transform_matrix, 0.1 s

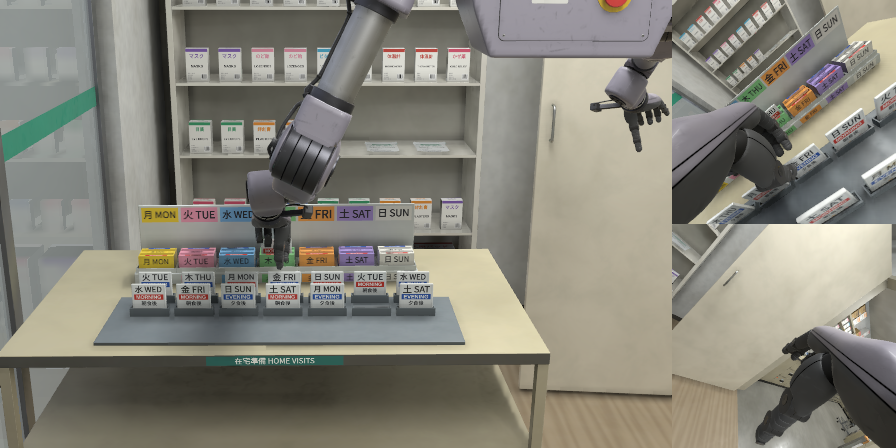R 768 -442 307, 25 -39 -89, 82 -40 41, 96, tips 15 -12 123, 26 105 124, 5 106 125, -16 106 122, -40 102 103. L 393 438 111, 9 0 -100, -99 5 -9, 19, tips 15 -30 124, 22 -64 125, 5 -64 125, -11 -40 66, -27 -38 59. Base. Camera -1249 340 700, 95 -1 -30, -1 -100 0
right matrix: 0.514 0.820 0.251 0.768 0.830 -0.401 -0.388 -0.442 -0.217 0.408 -0.887 0.307; gripper: 0.096; thumb: 0.015 -0.012 0.123; index: 0.026 0.105 0.124; middle: 0.005 0.106 0.125; ring: -0.016 0.106 0.122; little: -0.040 0.102 0.103
left matrix: -0.050 -0.994 0.095 0.393 -0.999 0.051 0.002 0.438 -0.007 -0.095 -0.995 0.111; gripper: 0.019; thumb: 0.015 -0.030 0.124; index: 0.022 -0.064 0.125; middle: 0.005 -0.064 0.125; ring: -0.011 -0.040 0.066; little: -0.027 -0.038 0.059
base: 0.000 0.000 0.000

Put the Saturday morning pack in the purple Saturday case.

right matrix: 0.515 0.819 0.252 0.768 0.829 -0.401 -0.389 -0.443 -0.218 0.410 -0.886 0.308
left matrix: -0.052 -0.994 0.095 0.352 -0.999 0.052 -0.001 0.434 -0.004 -0.095 -0.995 0.104; thumb: 0.015 -0.029 0.124
